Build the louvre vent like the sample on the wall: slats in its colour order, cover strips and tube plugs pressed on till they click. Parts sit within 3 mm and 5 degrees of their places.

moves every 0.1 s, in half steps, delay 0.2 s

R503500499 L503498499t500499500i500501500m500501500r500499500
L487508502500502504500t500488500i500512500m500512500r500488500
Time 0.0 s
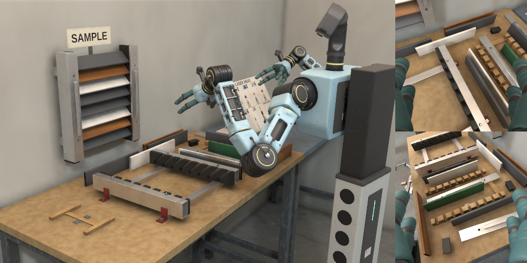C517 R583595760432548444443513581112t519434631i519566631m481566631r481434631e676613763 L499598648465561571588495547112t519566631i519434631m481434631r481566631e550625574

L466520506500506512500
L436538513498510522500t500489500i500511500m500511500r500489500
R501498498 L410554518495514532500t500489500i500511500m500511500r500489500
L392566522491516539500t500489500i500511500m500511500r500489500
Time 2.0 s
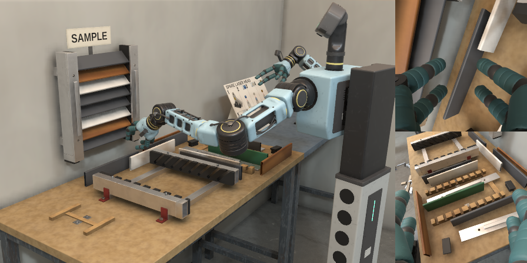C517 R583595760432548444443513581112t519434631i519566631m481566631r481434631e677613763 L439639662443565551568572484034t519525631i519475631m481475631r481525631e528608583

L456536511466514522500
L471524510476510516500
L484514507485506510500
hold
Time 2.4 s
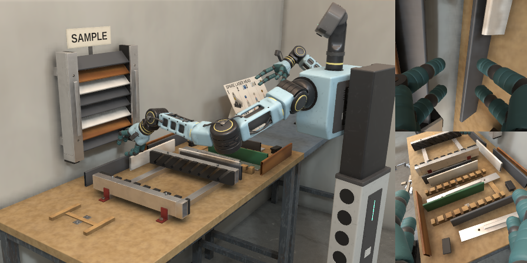C517 R583595760432548444443513581112t519434631i519566631m481566631r481434631e677613763 L431646663439567543557574465034t519525631i519475631m481475631r481525631e524610591

L500500500
hold
hold
hold
hold
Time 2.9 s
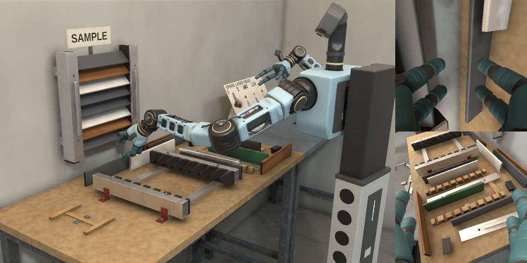C517 R583595760432548444443513581112t519434631i519566631m481566631r481434631e677613763 L430646663439567542555574462034t519525631i519475631m481475631r481525631e524611593

hold
L504496498
hold
L504496498
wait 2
L491510507
L478524513
L465540523
L458550528
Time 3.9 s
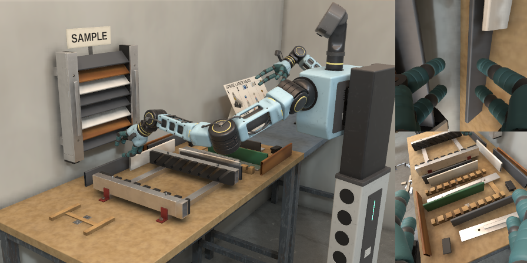C517 R583595759432548444443513581112t519434631i519566631m481566631r481434631e677613763 L428648664439567542555574462034t519525631i519475631m481475631r481525631e523612594

L465554528
L476552521
L488548512
L495544504
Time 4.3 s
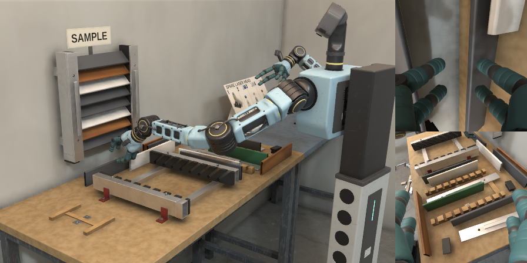C517 R583595760432548444443513581112t519434631i519566631m481566631r481434631e677613763 L422656668439567542556574462034t519525631i519475631m481475631r481525631e521616605

L500538500
L502534501
L503522499
hold
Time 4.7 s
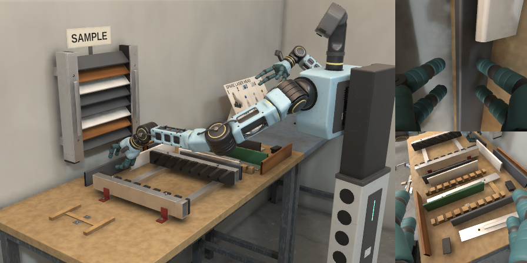C517 R583595760432548444443513581112t519434631i519566631m481566631r481434631e677613763 L421663669439567542555574462034t519525631i519475631m481475631r481525631e522618608

hold
Lt500494500i500505500m500505500r500495500
hold
Lt500494500i500505500m500505500r500495500
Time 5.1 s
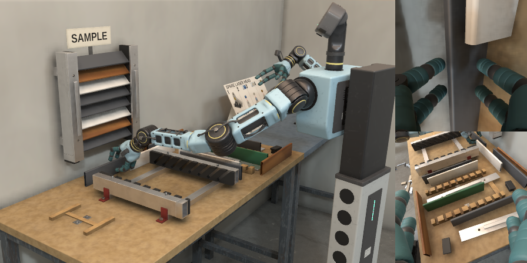C517 R583595760432548444443513581112t519434631i519566631m481566631r481434631e677613763 L421664669439567542555574462033t519524631i519475631m481475631r481525631e522618609

Lt500494500i500505500m500505500r500495500
Lt500494500i500505500m500505500r500495500
Lt500497500i500505500m500505500r500495500
Lt500500499i500501500m500500499r500495500
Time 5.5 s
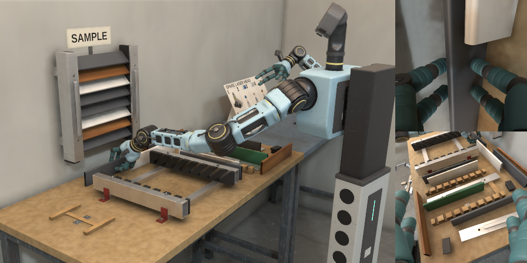C517 R583595760432548444443513581112t519434631i519566631m481566631r481434631e677613763 L421664669439567542555574462020t519517632i519481631m481481631r481519631e522619609

Li500499500m500499500r500495500
Lm500498500r500495500
Lt500501500r500494500
Lt500496499i500508497m500506498r500494497
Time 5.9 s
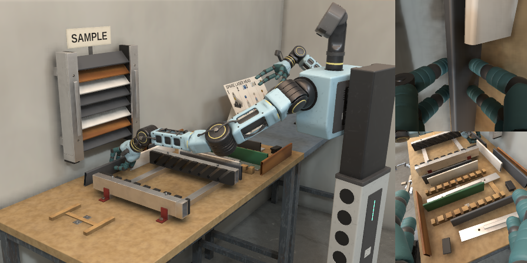C517 R583595760432548444443513581112t519434631i519566631m481566631r481434631e677613763 L421664669439567542555574462019t519516631i519482631m481482631r481514631e522619609

Lt500488496i500520492m500519493r500483491
Lt500481492i500530485m500529486r500474484
Lt500483491i500526485m500527485r500474483
Lt500485492i500522488m500524487r500474484
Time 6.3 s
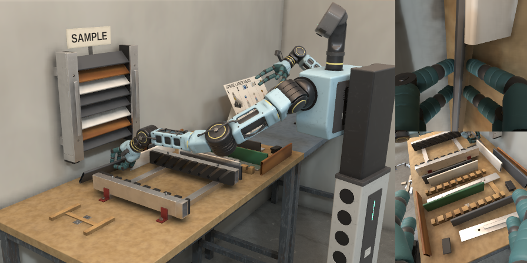C517 R583595760432548444443513581112t519434631i519566631m481566631r481434631e677613763 L421664669439567542555574462005t519511629i519490628m481488629r481509630e522619609

hold
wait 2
L507474497
L510452494
L512428491
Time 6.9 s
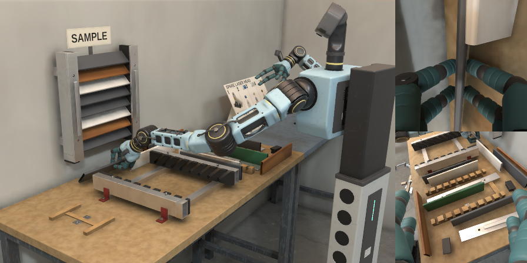C517 R583595760432548444443513581112t519434631i519566631m481566631r481434631e677613763 L421664669439567542556574462004t519511629i519490628m481489629r481509629e522618608

L516412489
L518406490
L521404489
L524404487
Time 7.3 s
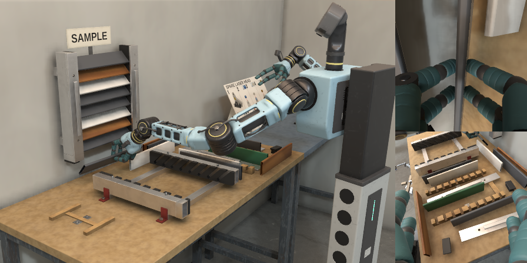C517 R583595759432548444443513581112t519434631i519566631m481566631r481434631e677613763 L423652667439567542556574462004t519511629i519490628m481489629r481509629e522615602

L530402481
L546396469501500503500
L560388459501498505500e517424410
L573394452501498505500e527410400
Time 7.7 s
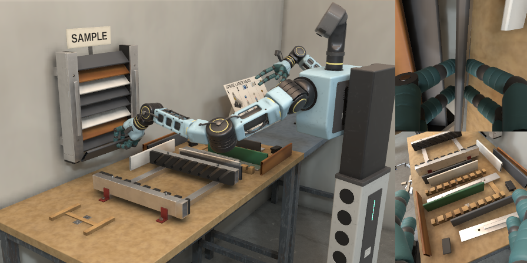C517 R583595760432548444443513581112t519434631i519566631m481566631r481434631e677613763 L427637665438567542555574463004t519511629i519490628m481489629r481509629e522609595

L580404459501500505500e535436414
L592430462500502507500e550508436
L605464453502500508500e575584452
L608510436501496510500e599622459
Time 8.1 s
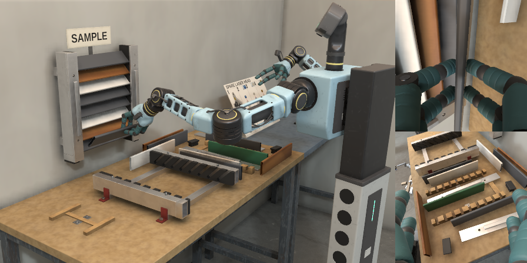C517 R583595759432548444442513581112t519434631i519566631m481566631r481434631e677613763 L439622658436564542553577464004t519511629i519490628m481489629r481509629e527600581

L601552425501494510500e619624461
L591582426501494510500e626606468
L579596438
L560596454500496504500
